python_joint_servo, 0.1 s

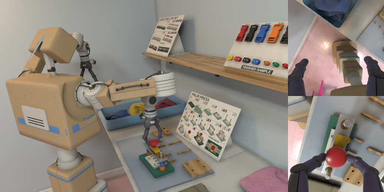R joints 121 74 -128 137 -78 -1 167, 243 -398 912, 0 0 -100, 96 -29 0, 43, tips 0 -30 146, 0 30 146. L joints 140 12 -112 88 -83 48 -110, 377 159 1160, 0 0 -100, 0 -100 0, 126, tips 0 75 146, 0 -74 147. Torso joints 512. Base. Camera -624 -977 1497, 78 55 -30, 54 -83 -10
right.servo_j([2.114, 1.286, -2.242, 2.390, -1.354, -0.019, 2.915])
right.gripper.move(0.043)
right.move_thumb(0.000, -0.030, 0.146)
right.move_index(0.000, 0.030, 0.146)
left.servo_j([2.446, 0.206, -1.955, 1.542, -1.450, 0.836, -1.922])
left.gripper.move(0.126)
left.move_thumb(0.000, 0.075, 0.146)
left.move_index(0.000, -0.074, 0.147)
torso.move(0.512)
base.move(0.000, 0.000, 0.000)

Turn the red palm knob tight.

right.servo_j([2.113, 1.287, -2.243, 2.389, -1.353, -0.021, 2.910])
right.gripper.move(0.028)
right.move_thumb(0.000, -0.026, 0.145)
right.move_index(0.000, 0.024, 0.145)
